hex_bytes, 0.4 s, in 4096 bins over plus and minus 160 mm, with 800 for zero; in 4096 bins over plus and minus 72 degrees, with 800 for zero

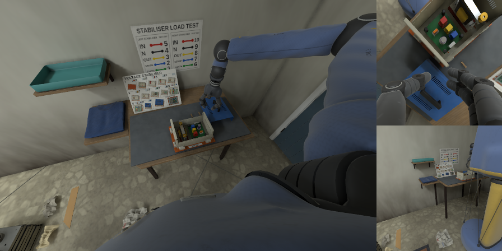R 142 614 630, -5 100 2, -87 -6 49, 36, tips 0 -30 176, 15 28 178, -15 28 178. Base. Head -17 53. Camera 1586, 0 80 60, 100 0 0

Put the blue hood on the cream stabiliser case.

3C47427F580E82A4E3C33800800800800800800800800800800800800800800
